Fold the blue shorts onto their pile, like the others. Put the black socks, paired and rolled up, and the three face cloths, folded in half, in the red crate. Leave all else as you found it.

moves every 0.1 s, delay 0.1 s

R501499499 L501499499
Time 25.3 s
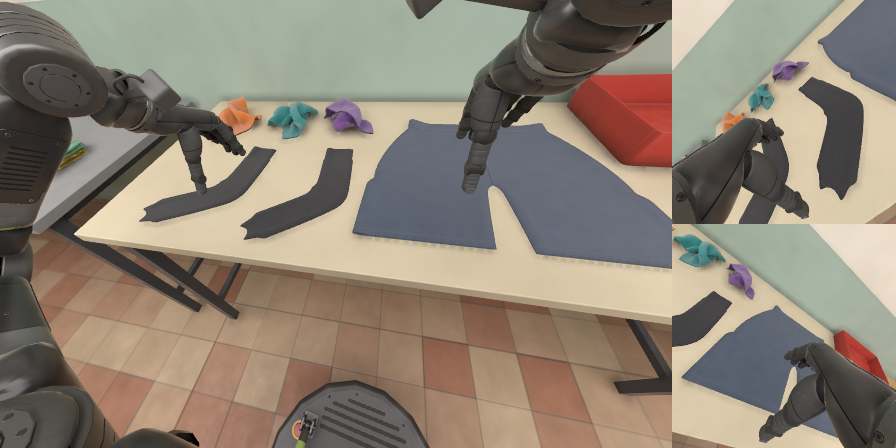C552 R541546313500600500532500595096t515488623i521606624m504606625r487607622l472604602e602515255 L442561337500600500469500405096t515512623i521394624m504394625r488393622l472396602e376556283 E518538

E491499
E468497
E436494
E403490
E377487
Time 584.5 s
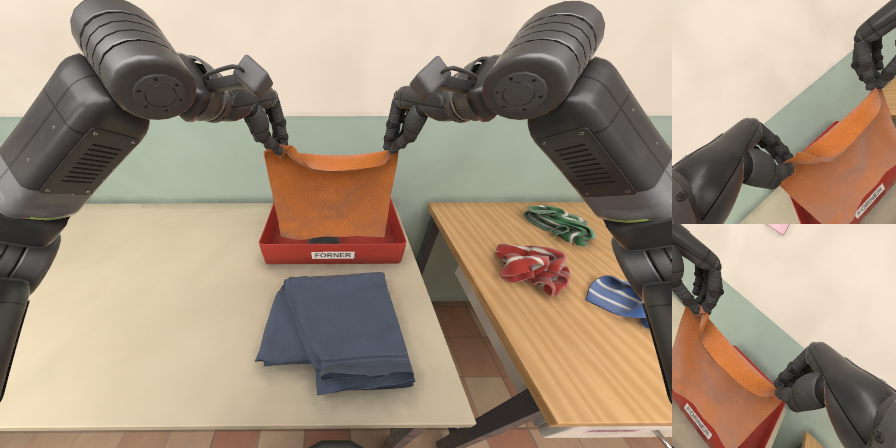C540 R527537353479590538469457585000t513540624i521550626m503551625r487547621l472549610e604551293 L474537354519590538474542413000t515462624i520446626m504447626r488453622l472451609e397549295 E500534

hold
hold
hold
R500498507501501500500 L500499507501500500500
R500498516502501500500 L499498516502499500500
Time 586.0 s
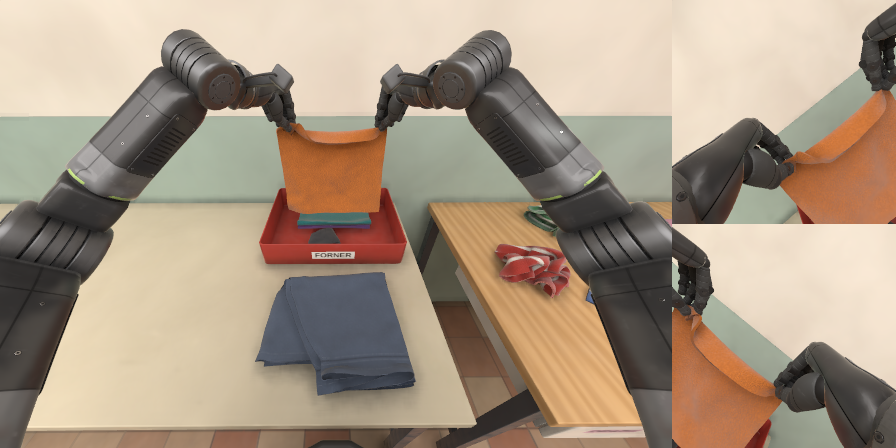C540 R527536389480585549478447582000t513540624i521550626m503551625r487547621l472549610e590551301 L474536389519585550479553418000t515461624i520446626m504446626r488453622l472451609e410550302 E500534

R500497537505503501500 L499497537505498499500
R500497535505503501500 L499497535505498499500
R500497532505503501500 L499497532505498499500i499521490
R500496528504503501500 L499497528505499499500
R500496524504502501500 L499497524504499500500
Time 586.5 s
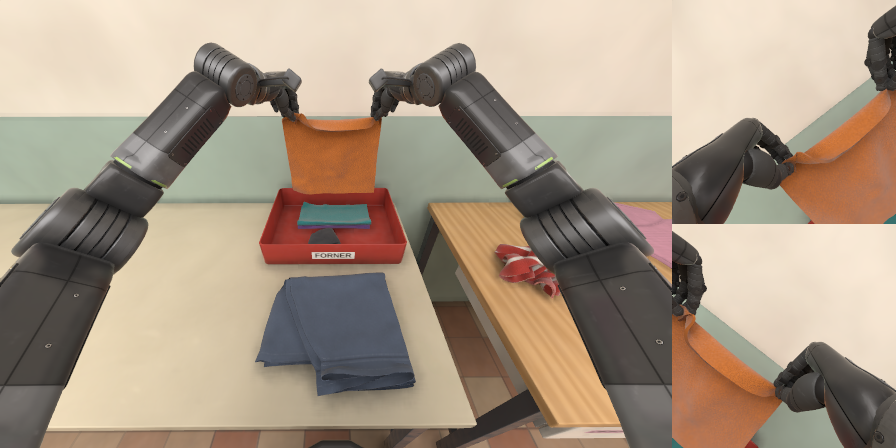C540 R527535410482580557483441579000t513540624i521550625m503551625r487547621l472549610e578549305 L474535410519580557482560422000t515461624i521446626m504446626r488453622l472451609e421549306 E500534

R500497519503502501500 L499497519503499500500
R501498510 L500497510
R500497502
hold
R500498498
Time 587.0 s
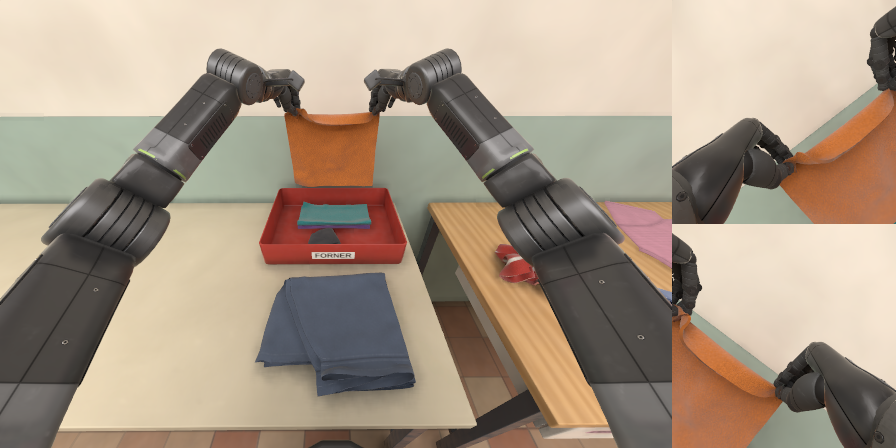C540 R527535415482579559484439578000t513540624i521550625m503551625r487547621l472549610e573547306 L474534416518579559483561423000t515461624i521446626m504446626r488453622l472451609e426547307 E500534

hold
R501501499 L500501499
R500506500e496510503 L500506500e504510503
R500514500e494524506 L500514501e506524506
R499524501e494535508 L501524501e507536509
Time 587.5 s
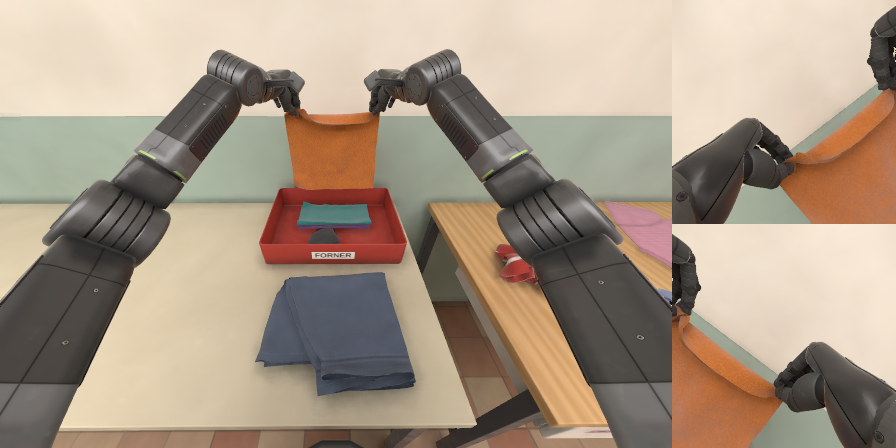C540 R527535415482579559484439577000t513540624i521550625m503551625r487547621l472549610e572550307 L474535416518579559483562423000t515461624i521446626m504446626r488453622l472451609e427550308 E500534

R500528501e495538508 L500528501499500500500e505539509
R500524500500500500500e496535508 L500524500e504535508
R500519498e497530508 L500519499e502530508
R500517498500500500500e498528508 L500517497e502529508
R500518498e497529508 L500518498e502530508
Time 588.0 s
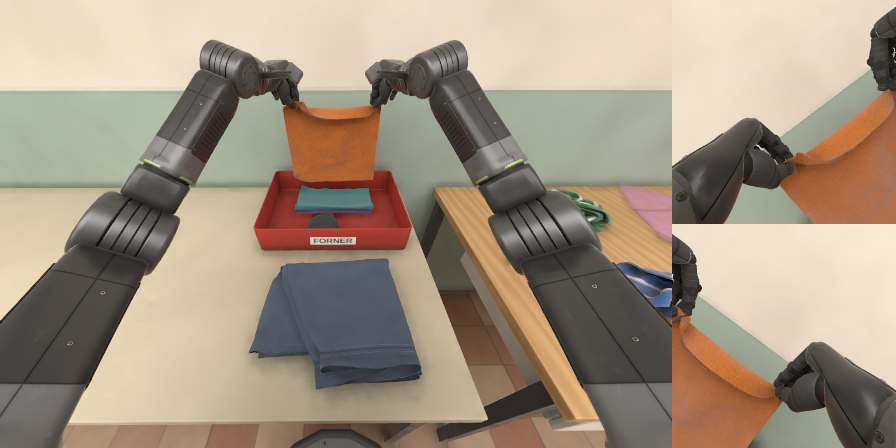C543 R527536409482579558484439578000t513540624i521550625m503551625r487547621l472549610e571555304 L474536409518579558483561422000t515461624i521446626m504446626r488453622l472451609e428555305 E500534

R500517499e497528509 L500518499e503529509
R500518499e497530509 L500518499e503530509
R500518498e496532510 L500518498e504532510
R500515496e495532510 L500514496e505531510
R500507496501500500500e494526511 L500507496501500500500e506526511
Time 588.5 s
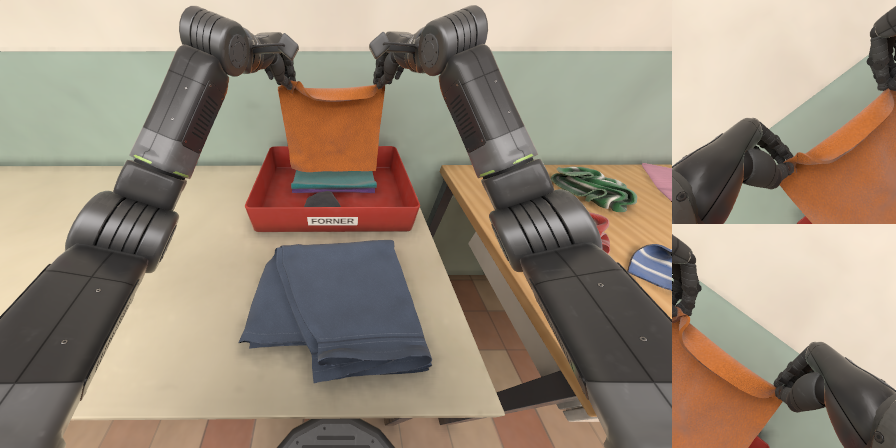C547 R527532401482579558484439578000t513540624i521550625m503551625r487547621l472549610e570558300 L473532401518579558483561422000t515461624i521446626m504446626r488453622l472451609e429558301 E500534

R500498495e493514507 L500498495e507514507
R500495496e495504502 L501495496
hold
hold
hold
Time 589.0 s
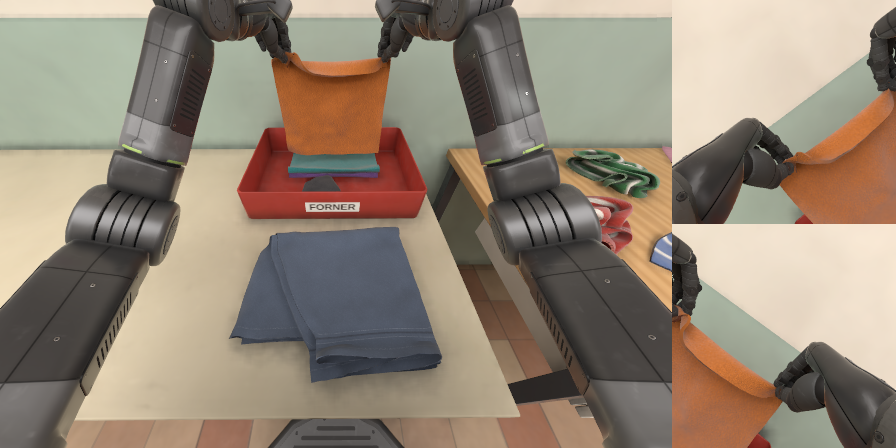C548 R527527397482579559484438577000t513540624i521550625m503551625r487547621l472549610e568557299 L474527397518579559483562423000t515461624i521446626m504446626r488453622l472451609e430557300 E500534

hold
hold
hold
hold
hold
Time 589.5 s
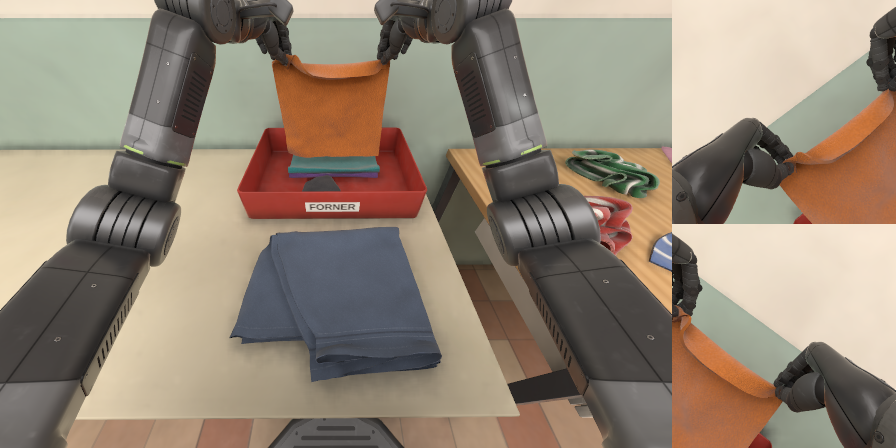C548 R527527397482579559484439577000t513540624i521550625m503551625r487547621l472549610e568557299 L474527397518579559483561423000t515461624i521446626m504446626r488453622l472451609e430557300 E500534

hold
hold
hold
hold
hold
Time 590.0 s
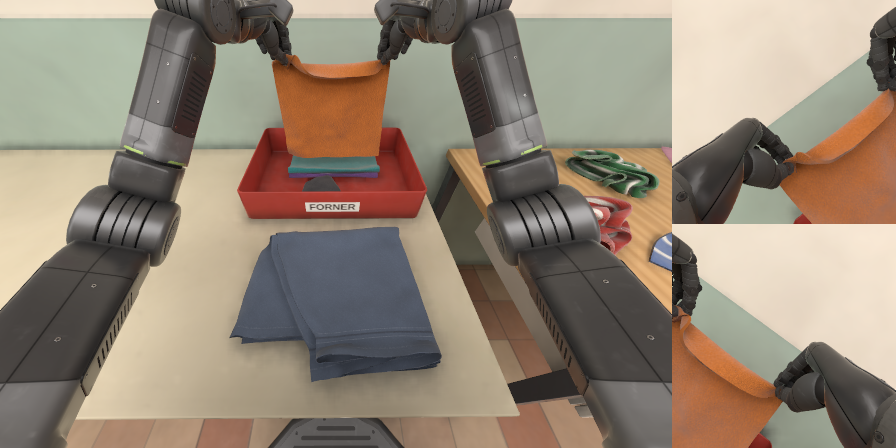C548 R527527397482579559484439577000t513540624i521550626m503551625r487547621l472549610e568557299 L474527397518579559483561423000t515461624i521446626m504446626r488453622l472451609e430557300 E500534

hold
hold
hold
hold
hold
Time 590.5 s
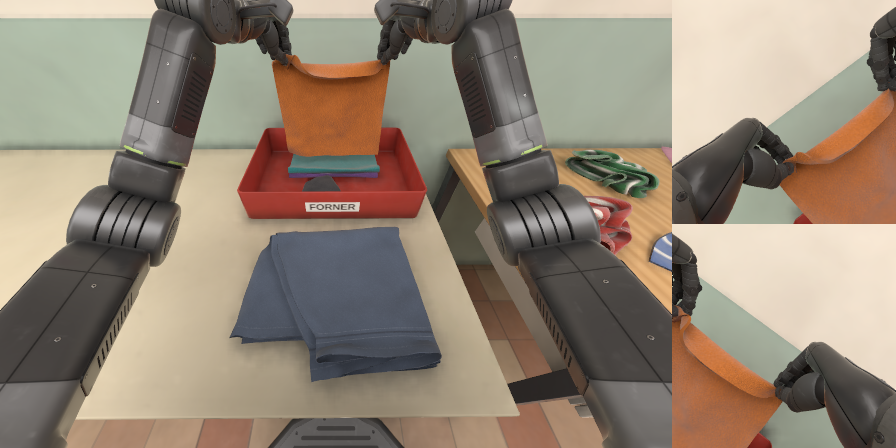C548 R527527397482579559484439577000t513540624i521550626m503551625r487547621l472549610e568557299 L474527397518579559483561423000t515461624i521446626m504446626r488453622l472451609e430557300 E500534

hold
hold
hold
hold
hold
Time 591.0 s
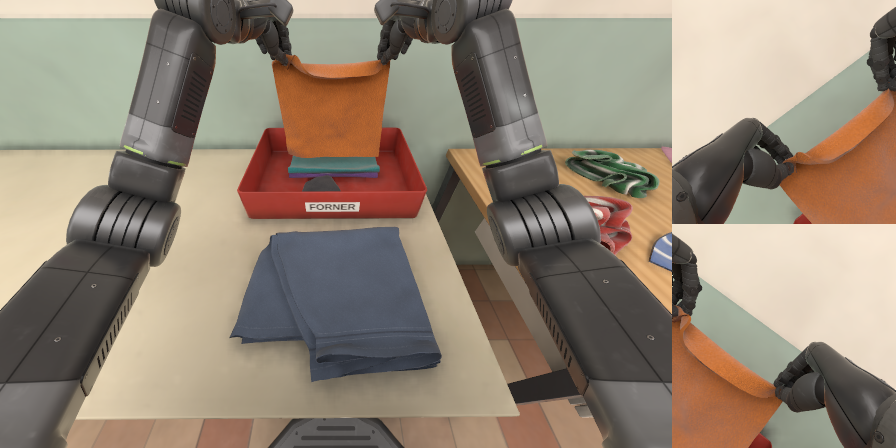C548 R527527397482579559484439577000t513540624i521550626m503551625r487547621l472549610e568557299 L474527397518579559483561423000t515461624i521446626m504446626r488453622l472451609e430557300 E500534

hold
hold
hold
hold
hold
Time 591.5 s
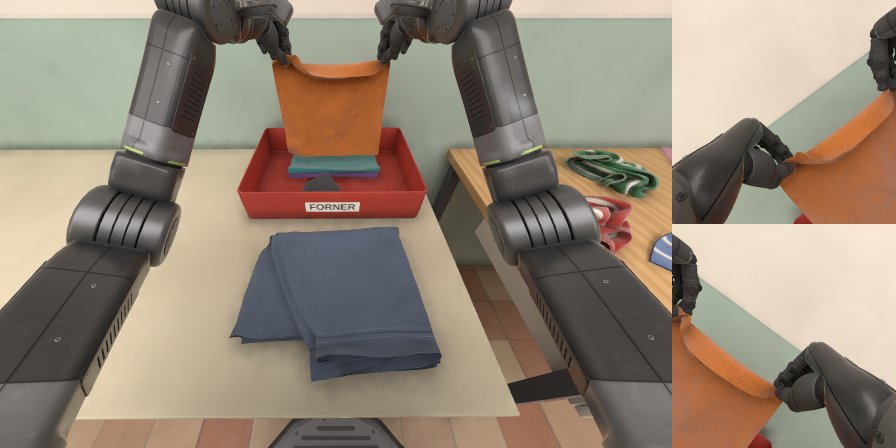C548 R527527397482579559484439577000t513540624i521550626m503551625r487547621l472549610e568557299 L474527397518579559483561423000t515461624i521446626m504446626r488453622l472451609e430557300 E500534

hold
hold
hold
hold
hold
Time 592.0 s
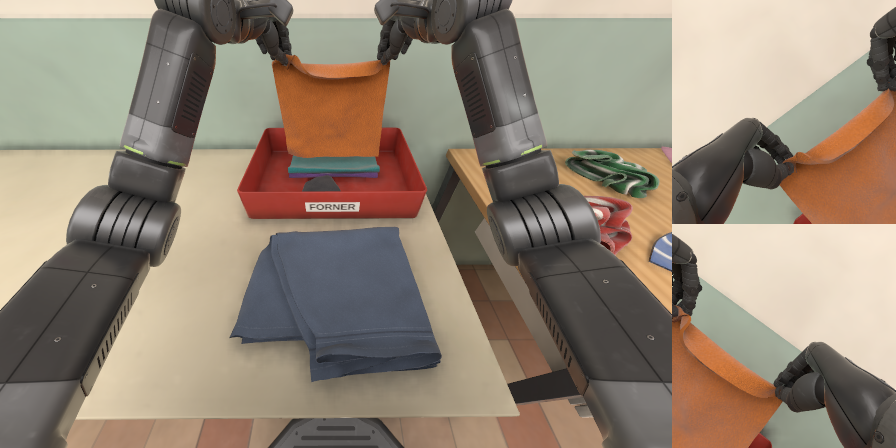C548 R527527397482579559484439577000t513540624i521550626m503551625r487547621l472549610e568557299 L474527397518579559483561423000t515461624i521446626m504446626r488453622l472451609e430557300 E500534

hold
hold
hold
hold
hold
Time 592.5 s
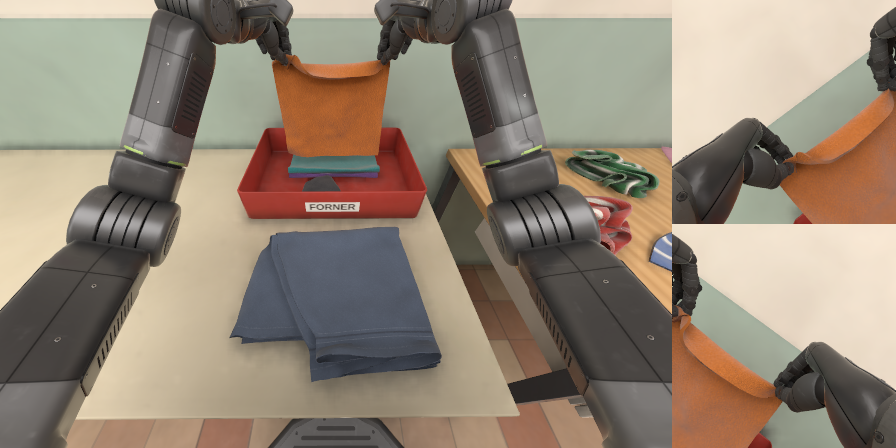C548 R527527397482579559484439577000t513540624i521550626m503551625r487547621l472549610e568557299 L474527397518579559483561423000t515461624i521446626m504446626r488453622l472451609e430557300 E500534

hold
hold
hold
hold
hold
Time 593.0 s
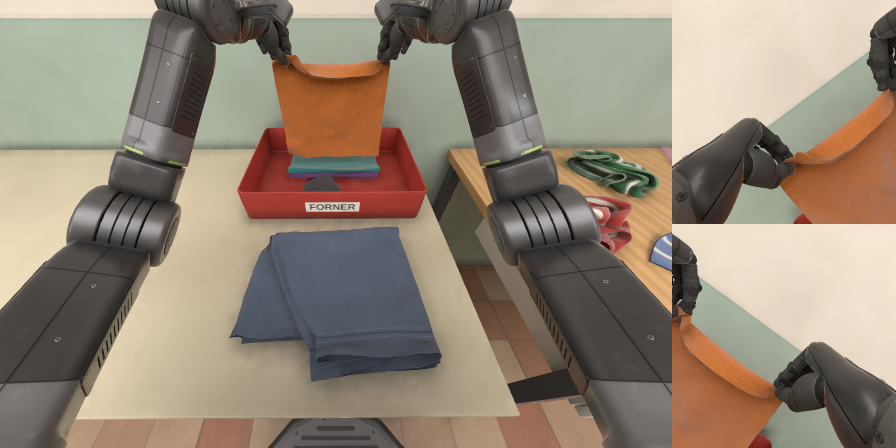C548 R527527397482579559484439577000t513540624i521550626m503551625r487547621l472549610e568557299 L474527397518579559483561423000t515461624i521446626m504446626r488453622l472451609e430557300 E500534

hold
hold
hold
Le493495499
Le485489497
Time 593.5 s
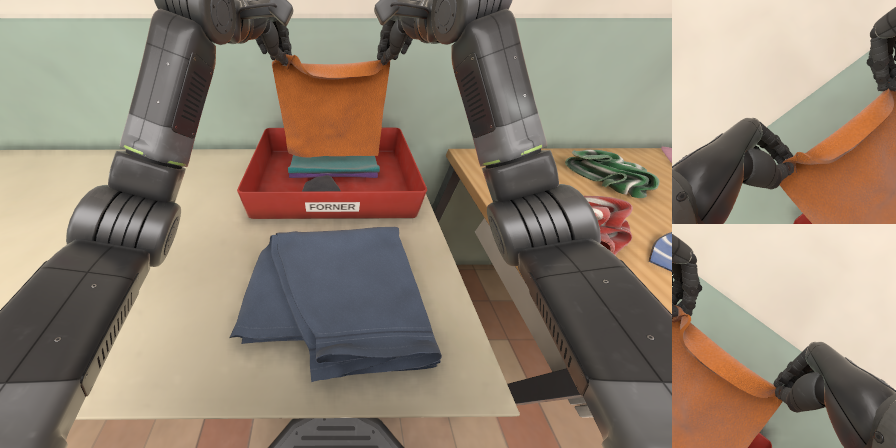C548 R527527397482579559484439577000t513540624i521550626m503551625r487547621l472549610e568557299 L474527397518579559483561423000t515461624i521446626m504446626r488453622l472451609e429556300 E500534

Le480484496
Le481482495
Le483482495
Le485480495
Le486480494
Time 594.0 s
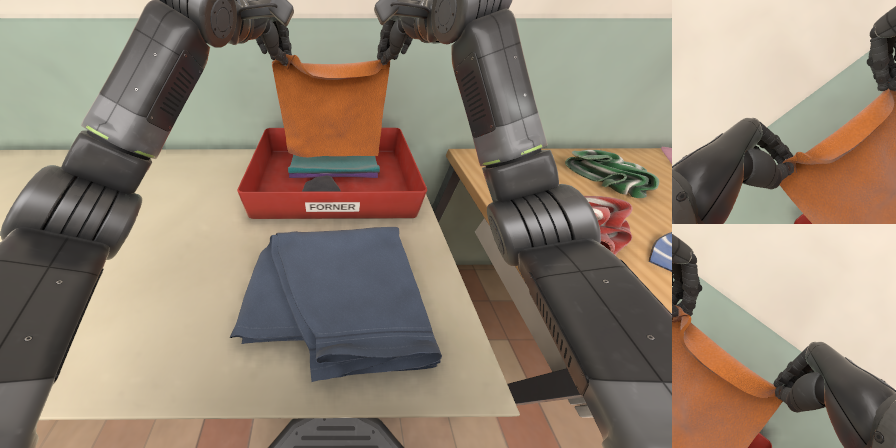C548 R527527397482579559484439577000t513540624i521550626m503551625r487547621l472549610e568557299 L474527397518579559483561423000t515461624i521446626m504446626r488453622l472451609e420547298 E500534

Le489480494
Le491479494
Le492478493
Le493477493
Le495481493
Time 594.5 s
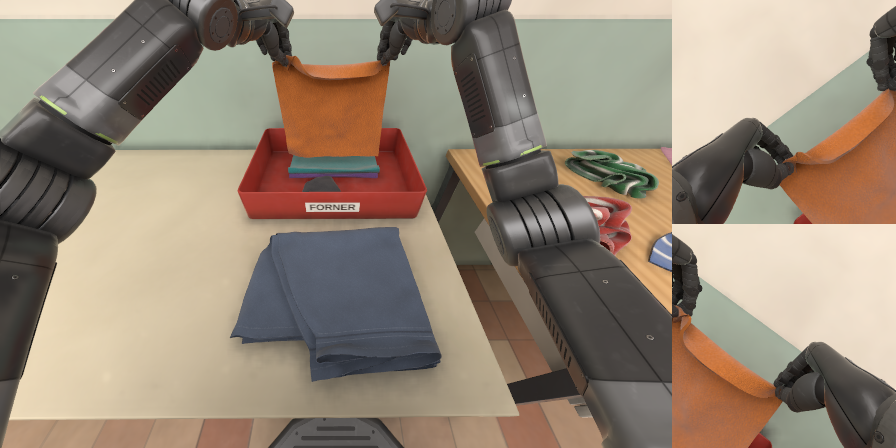C548 R527527397482579559484439577000t513540624i521550626m503551625r487547621l472549610e568557299 L474527398518579559483561423000t515461624i521446626m504446626r488453622l472451609e414536294 E500534

hold
hold
hold
L500499499
hold
hold
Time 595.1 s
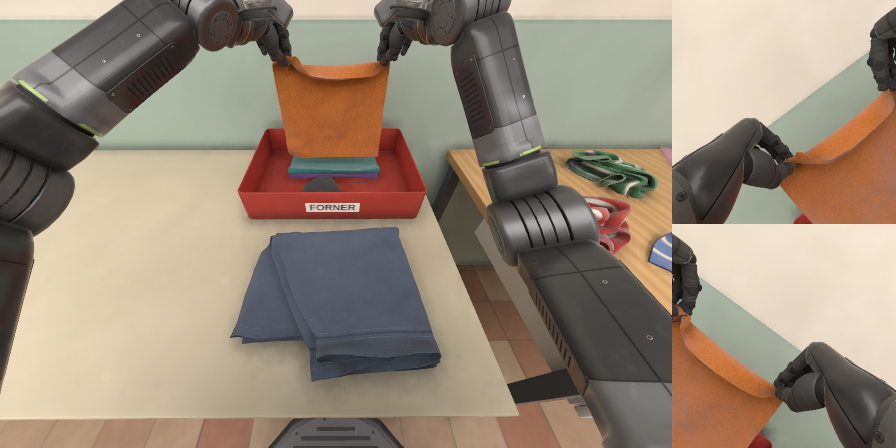C548 R527528397482579559484439577000t513540624i521550626m503551625r487547621l472549610e568557299 L473528398518579559483561423000t515461624i521446626m504446626r488453622l472451609e413533293 E500534

Re505497500
Re513491499
Re518485497
Re519482496
Re518482495
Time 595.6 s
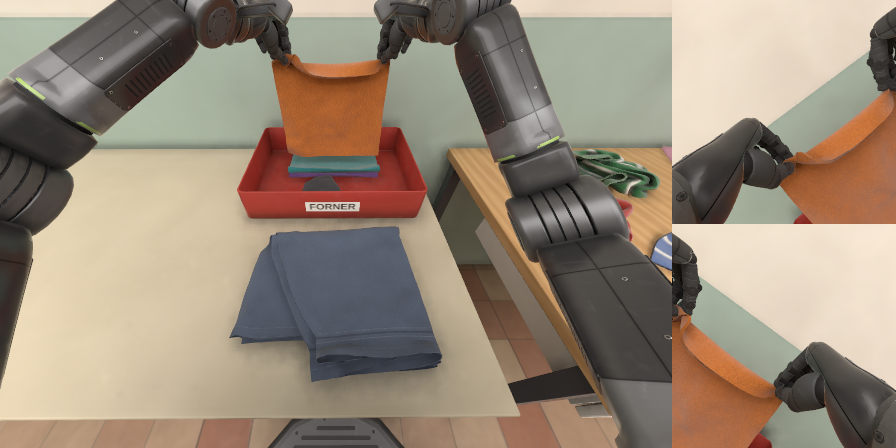C548 R527527397482579559484439577000t513540624i521550625m503551625r487547621l472549610e575551298 L473527397518579559483561423000t515461624i521446626m504446626r488453622l472451609e413533293 E500534

Re516481495
Re514480494
Re512479494
Re510479494
Re509479494
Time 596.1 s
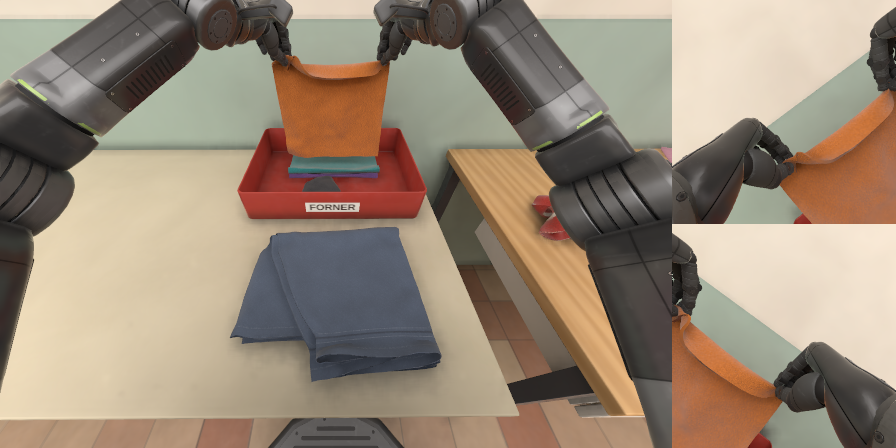C548 R527528397482579559484439577000t513540624i521550625m503551625r487547621l472549610e583541295 L473528398518579559483561423000t515461624i521446626m504446626r488453622l472451609e413533293 E500534

Re507479494
Re505480494
hold
hold
hold
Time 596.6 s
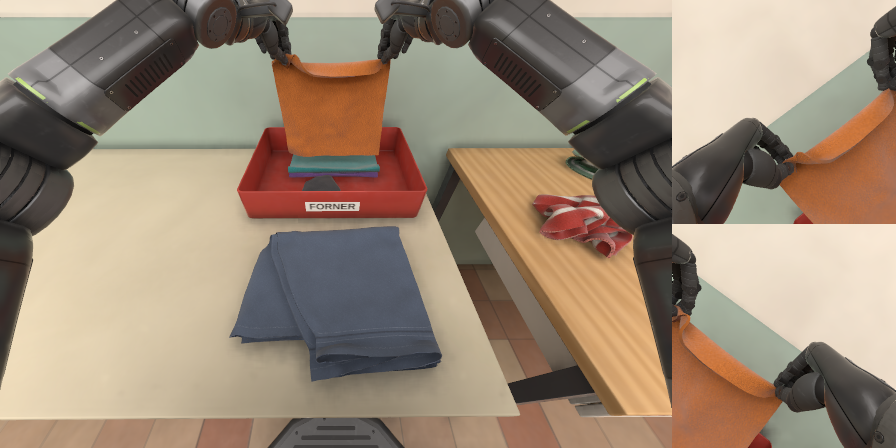C548 R527527397482579559484439577000t513540624i521550625m503551625r487547621l472549610e586533292 L473527397518579559483561423000t515461624i521446626m504446626r488453622l472451609e413533293 E500534

hold
hold
R500499503501500500500 L500500503501500500500
R500501507502500500500 L500501507502499500500
R500502512502500500500 L500502512502499499500
R501503514502500500500 L500503514502500499500
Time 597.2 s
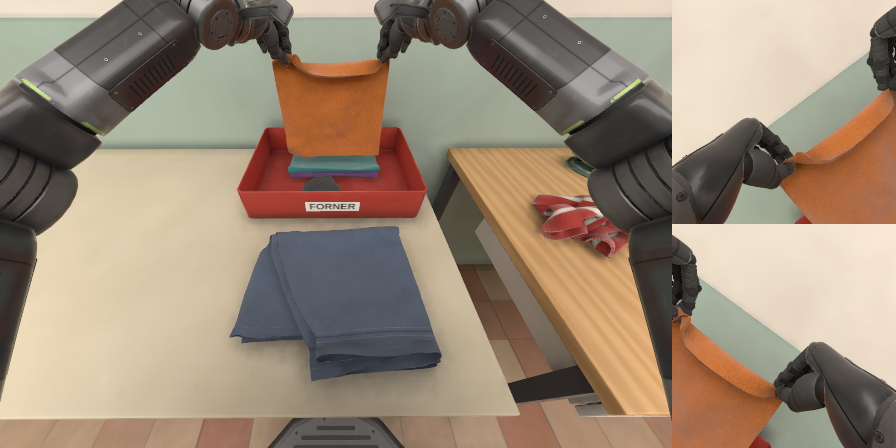C548 R527528399482578560484438576000t513540624i521550625m503551625r487547621l472549610e584534293 L473528400518578560483563424000t515461624i521446626m504446626r488453622l472451609e415534294 E500534

R500503516503500501500 L499503516503500499500
R500504517504500501500 L499504517504500500500
R500503518504500500500e483501505 L499503518504500500500
R501503518503501500500 L500503518503500499500
R500502517503501501500 L499503518503499499500
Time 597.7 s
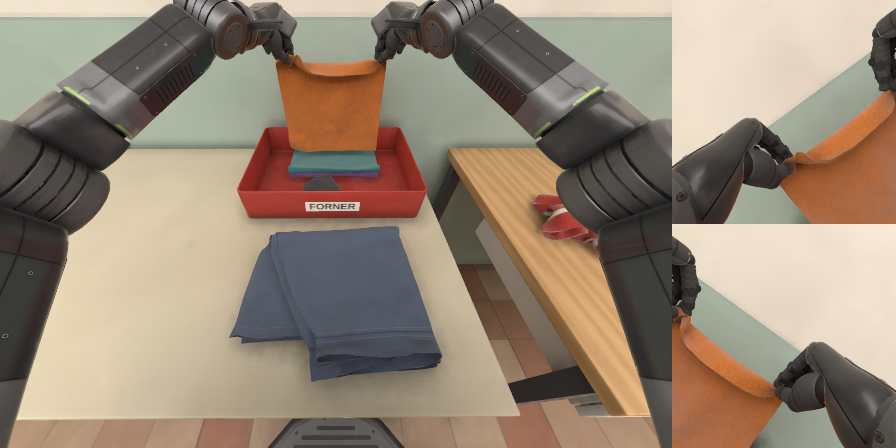C548 R527530410482575564485433573000t513540624i521550625m503551625r487547621l472549610e576535296 L473530410519574564484567427000t515460624i521446626m504446626r488453622l472451609e422536297 E500534

R500504517503500501500 L499504517503499499500
R500504516503500500500 L500504516503500499500
R500503515503500500500 L500503514503500500500
R500501512503500501500 L500501512503500500500
R500501509 L500500509
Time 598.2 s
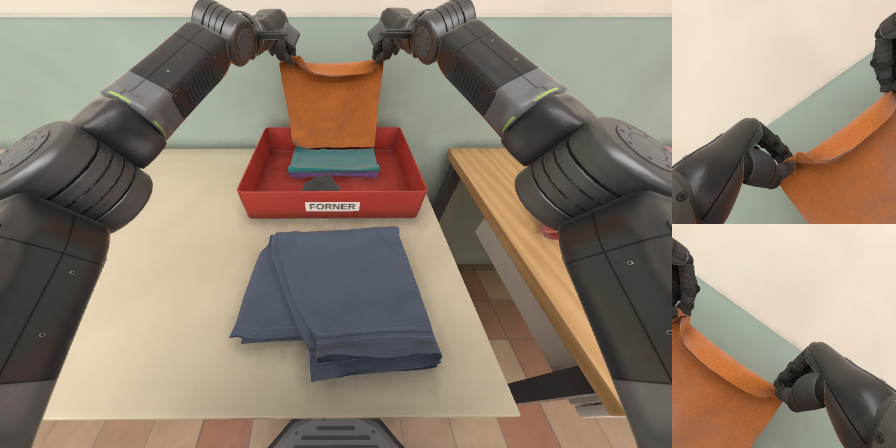C548 R527532419481572567485430570000t513540624i521550625m503551625r487547621l472549610e564536298 L473532419520572567485570430000t515460624i521446626m504446626r488453622l472451609e434537299 E500534

R500500503502501500500 L500501504502499500500
hold
R501499497
L500498496
hold
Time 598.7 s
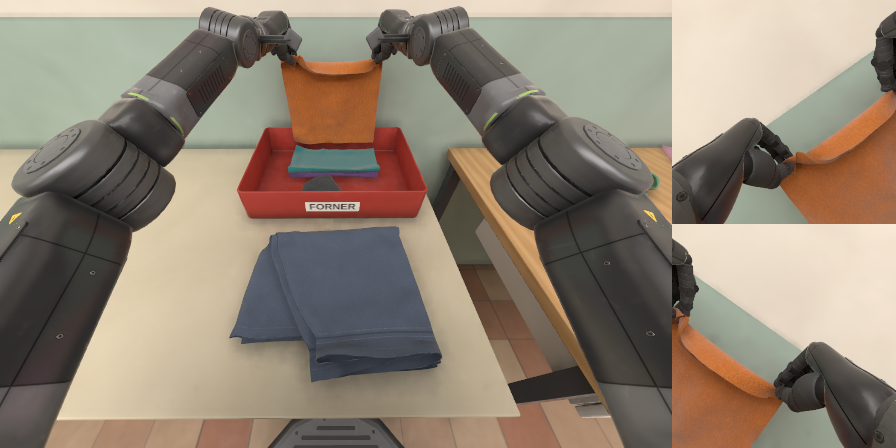C548 R527532421481570569485429569000t513540624i521550625m503551625r487547621l472549610e561536299 L473533422520570568485571431000t515460624i521446626m504446626r488453622l472451609e437537300 E500534

hold
hold
R500499496
L501499495
hold
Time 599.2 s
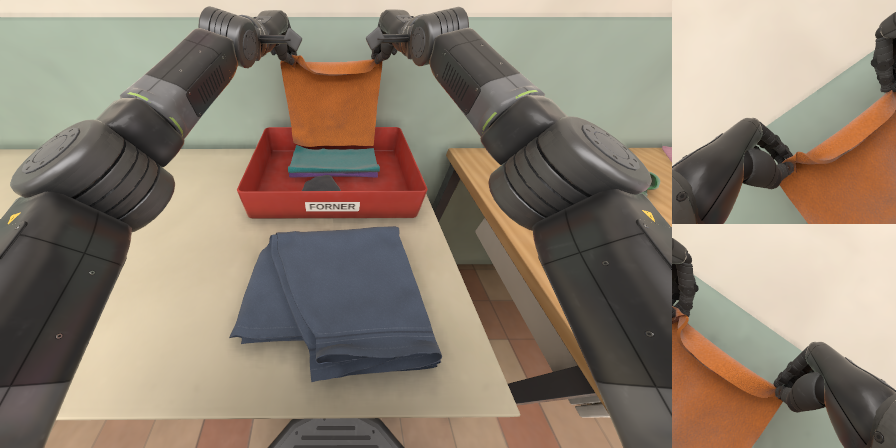C548 R527532421481570569486429569000t513540624i521550625m503551625r487547621l472549610e561536299 L473532421520570568485571431000t515460624i521446626m504446626r488453622l472451609e436537300 E500534

hold
hold
hold
hold
hold
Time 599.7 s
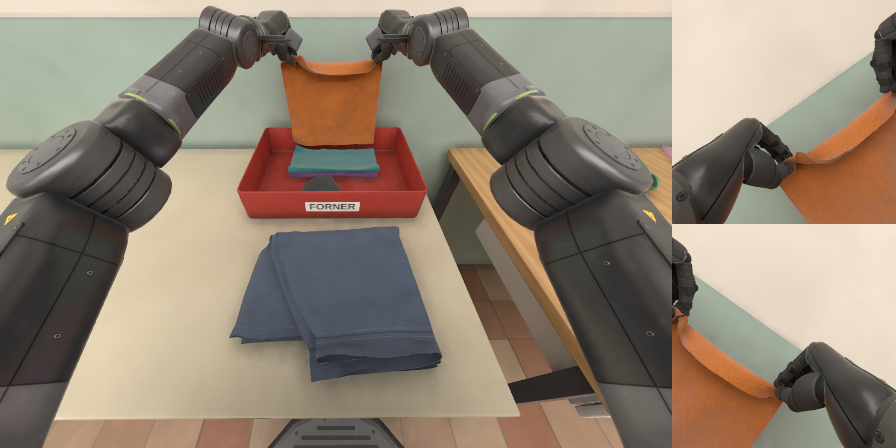C548 R527533421481570569486429569000t513540624i521550625m503551625r487547621l472549610e561536299 L473532421520570568485571431000t515460624i521446626m504446626r488453622l472451609e436537300 E500534

hold
hold
hold
hold
hold
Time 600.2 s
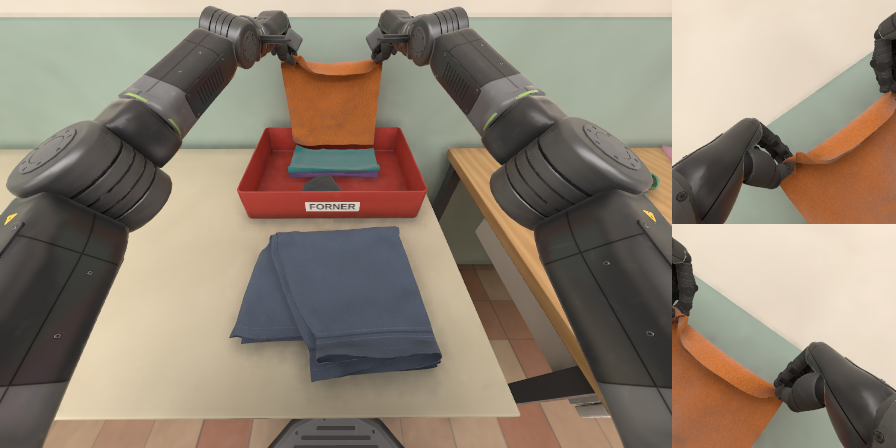C548 R527533421481570569486429569000t513540624i521550625m503551625r487547621l472549610e561536299 L474533421520570568485571431000t515460624i521446626m504446626r488453622l472451609e436537300 E500534

hold
hold
hold
hold
hold
